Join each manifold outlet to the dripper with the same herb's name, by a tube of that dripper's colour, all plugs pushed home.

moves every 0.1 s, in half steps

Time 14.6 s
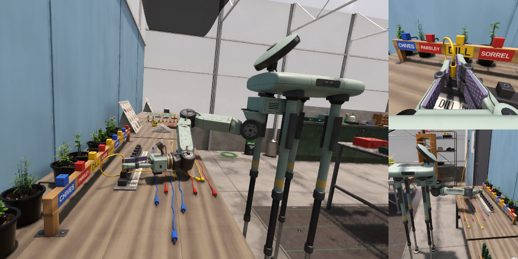C509 R440568433408502461461498592012e492530540

hold
hold
R500498500
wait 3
R500498500500500500510
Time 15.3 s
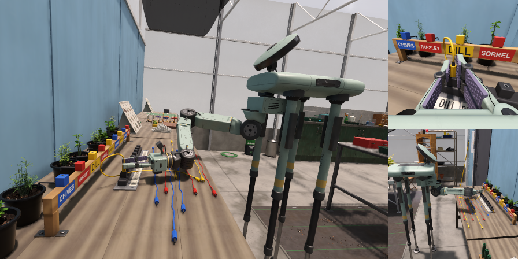C509 R440568433408504460460498592012e493530540

hold
hold
R501504502
hold
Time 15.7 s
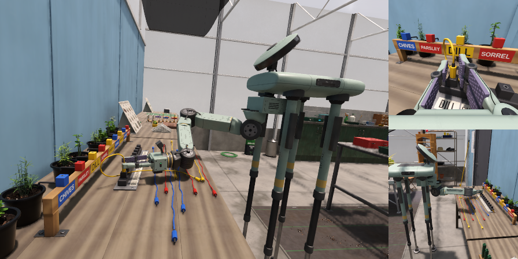C509 R440567433408504460460498592022e493530540

hold
hold
R522494509
R541484519
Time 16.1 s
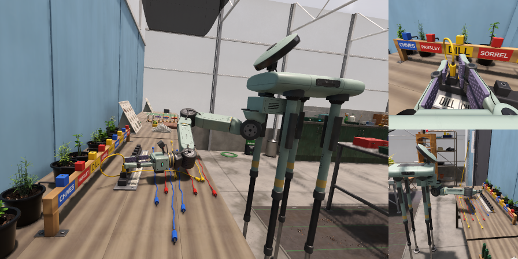C509 R443567434408504460460498592022e493530541

R538464518
R520446510501504496500
R518422508505512483500
R527410509509518471500e512416493
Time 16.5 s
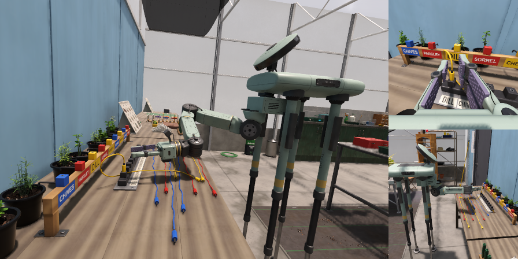C509 R448554437407512465465499594022e494523544

R536416512512522462500
R541442513514524457500
R541464513513524453500
R541474513511524454500
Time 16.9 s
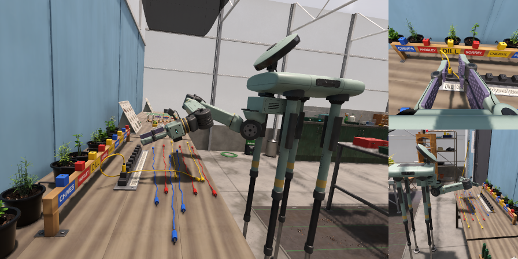C509 R456543439411543482481500598022e496508540

R543482514508526452500
R545490513506526453500
R550496514504526452500
R555500516504526452500
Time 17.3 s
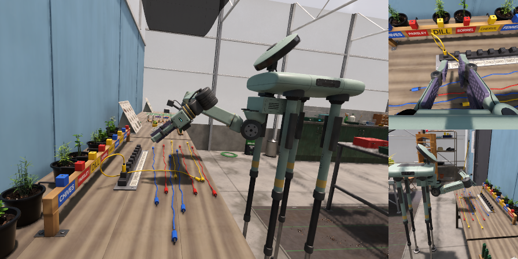C509 R466541442428569498498500600022e496506533

R557504516502524453500e499492475
R561508516499526451500e507476485
R564510517496528453500e505484492
R566514519494530455500e504490501
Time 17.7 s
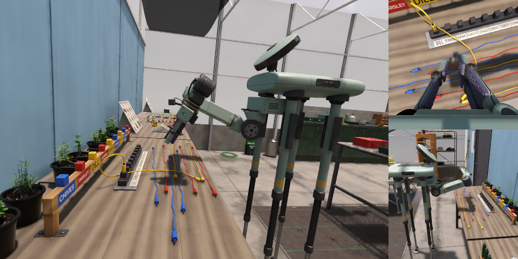C509 R480542445455589507516500599022e496503529

R569520520493532456500e505490509
R571524519489536459500e501502515
R576528522488540462500e495520521
R575536520488542466500e492532524
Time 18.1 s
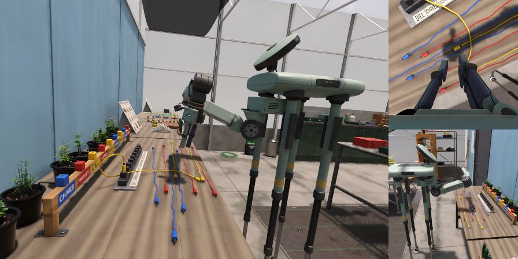C509 R493546448480598507536501593022e497504532

R571544519487544471500e492538531
R566552517487548475500e494538536
R556570514489548481500e495540538
R545584512491544486500e496542536
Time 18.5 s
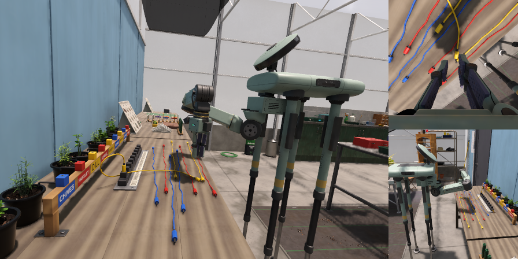C509 R508559452499600501567500574022e496511539

R528584507493532492500e496542523
R514566503496516495500e496534512
R504540501e496520508
hold
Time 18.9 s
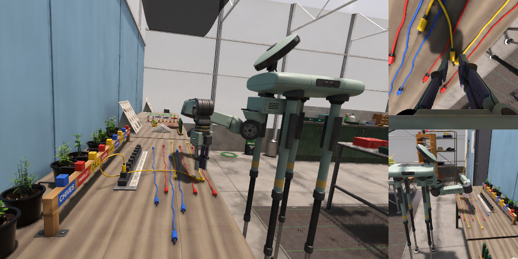C509 R510570452502600498575500566022e495517542

hold
hold
R509516478500498500485
R520534455
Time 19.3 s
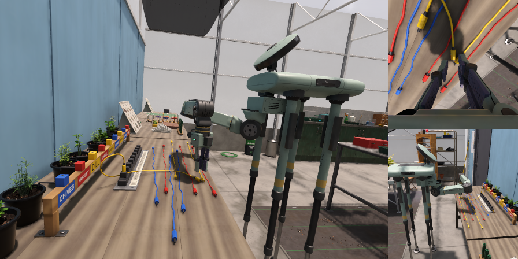C509 R511571451502600498575500567022e494518541

R528544441500496500500
R525542446
R516536467e494510460
R506530487
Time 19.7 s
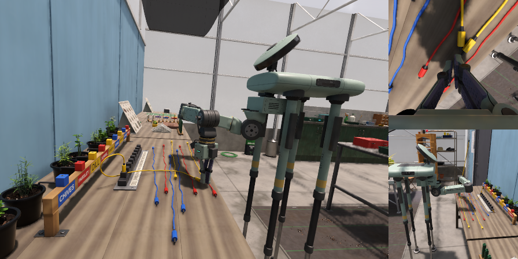C509 R515580441502600499573500568004e491521529

R499520498
R500512500500500500514
R500506500
hold
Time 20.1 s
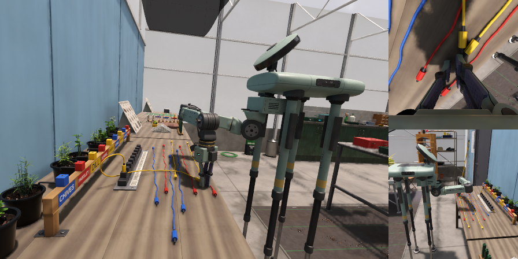C509 R515583440502600499573500568014e491522529

hold
R501500502
R510500511
R517500524
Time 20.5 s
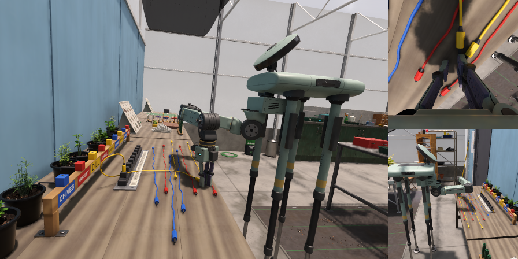C509 R517583442502600498573500568018e491522529

R498500535
R471500544
R455500546e511504560
R456500543e512500557
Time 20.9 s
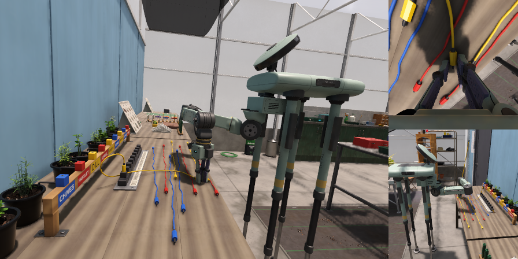C509 R512583450502600498573500568018e493523539

R467500533
R478500523
R489500510
hold
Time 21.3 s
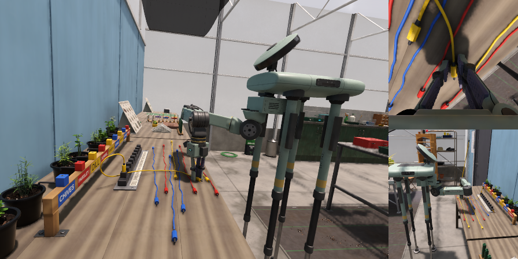C509 R507583455502600498573500568018e495523545

R500500500
R502500499500500500482
hold
R500500500
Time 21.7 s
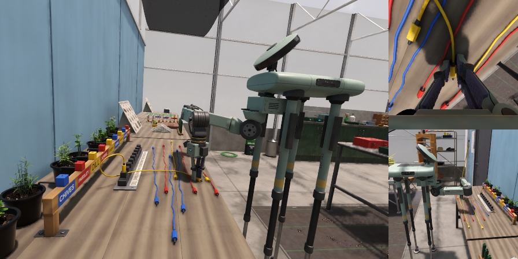C509 R508583455502600498573500568013e495524545

hold
hold
hold
hold
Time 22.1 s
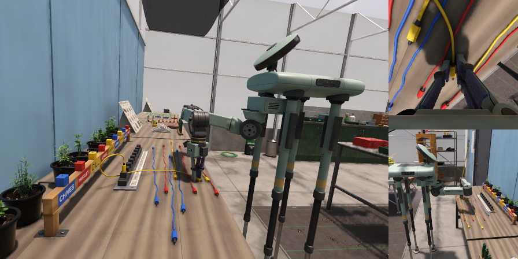C509 R507583455502600498573500568012e495524545

hold
hold
hold
R500474500501498502500
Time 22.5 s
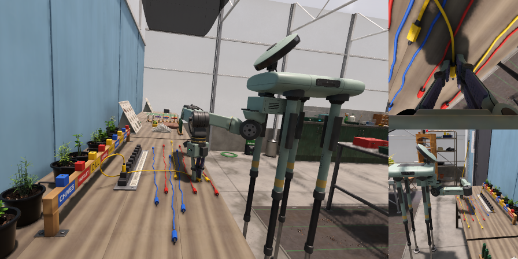C509 R508583455502600498573500568012e495524545

R497444499501496502500
R490410497503488503500e506450487
R478388493507480508500e508434476
R462378488511468513500e508430463
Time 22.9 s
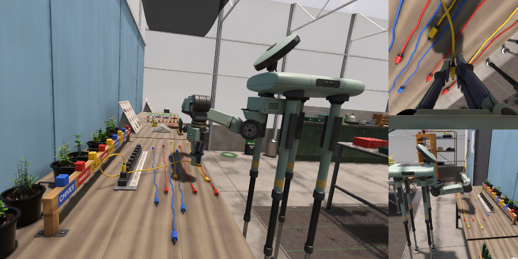C509 R505566454499600500568500574012e496515543

R450386484515460518500e509434454
R436400481514454522500e509440454
R428414477514454527500e510448458
R416426475513456531500e510456464
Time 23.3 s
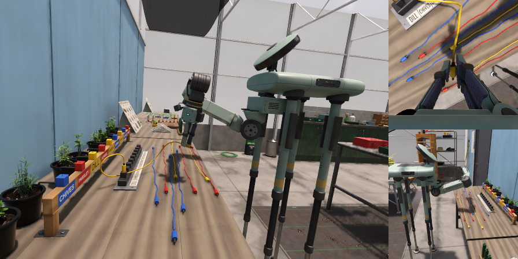C509 R493545451484598508543500590012e497503535

R409432471511458536500e512462468
R399440468510462539500e513468476
R392444465507464542500e510474481
R384448461506468545500e510476488
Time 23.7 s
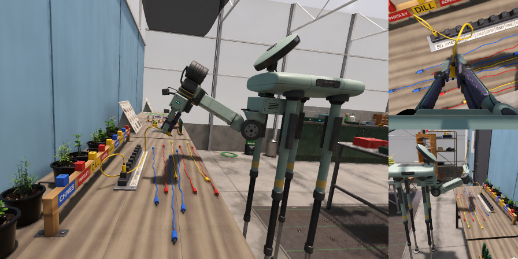C509 R473532445458590507516500599012e500496529

R382452462502472548500e498498490
R378458461501476551500e490518491
R379464461498478554500e483534493
R385472463498482554500e482540496
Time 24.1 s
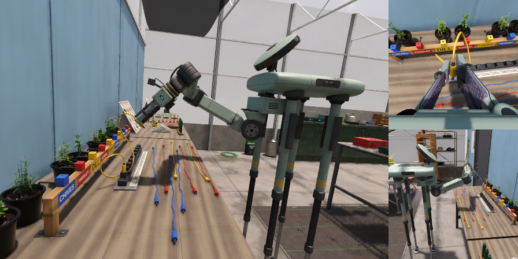C509 R446522437427568498497500600012e498498526

R389478464495486557500e480550497
R399490466494488555500e478556499
R404502469493490558500e481552500
R413520472493492556500
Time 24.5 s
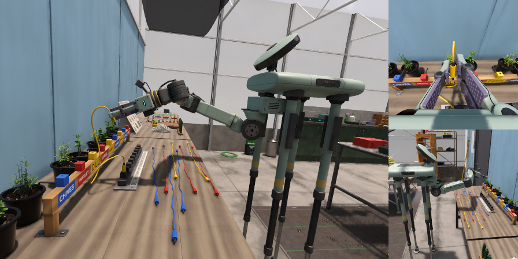C509 R425520431407536491491500600012e494507525

R425542474492490554500
R439576477492490550500
R453602483493492541500
R475600490496494525500
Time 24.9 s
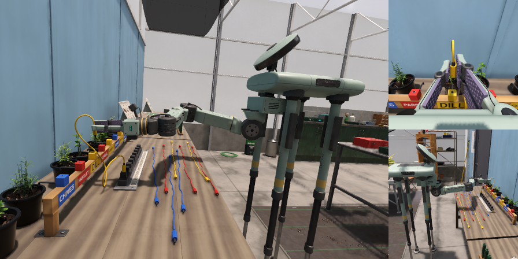C509 R414536427401506486486500599012e491521524

R490580495498496511500
R499544498
hold
hold
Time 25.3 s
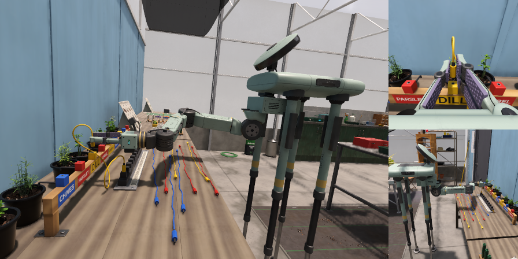C509 R413544427401503484484500599012e490528524

hold
hold
R500506500503500501500
R500512500
R499518498501500502500
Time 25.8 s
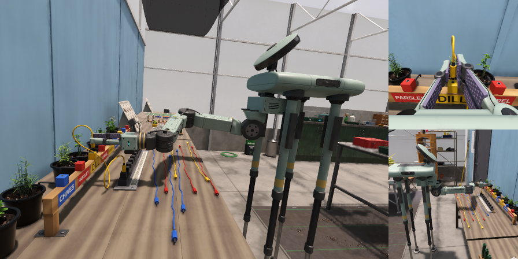C509 R413545427401502484484499599012e490528524

R499522498
R500524500
R500524500
R500530500
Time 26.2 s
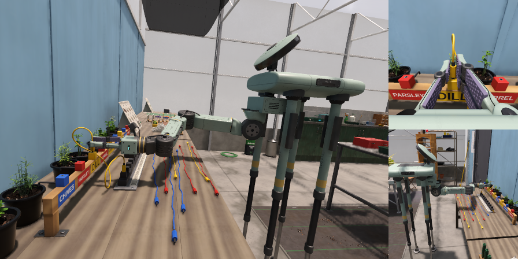C509 R413548427401500484484499599012e490531523

R500536500
R498540501e499508498
R497544499
R497546499
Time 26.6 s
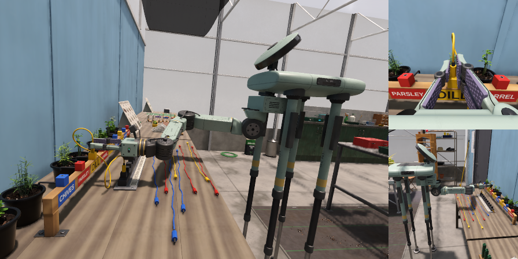C509 R413549427401498484484499599012e490532523

R497544499
hold
hold
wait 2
R497532499
